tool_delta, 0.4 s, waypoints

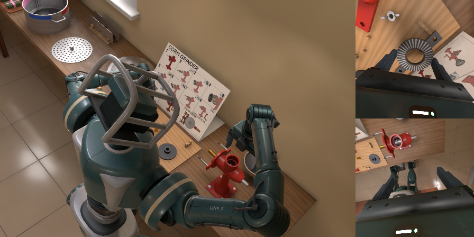R 307 946 648, 0 100 0, 66 0 -75, 110. L -20 1307 1177, 12 99 -1, 38 -3 92, 90. Base. Camera 2154, 8 76 64, 100 -10 0

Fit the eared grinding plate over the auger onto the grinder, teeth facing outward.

R500500500 L419464470489459530490 B500500500
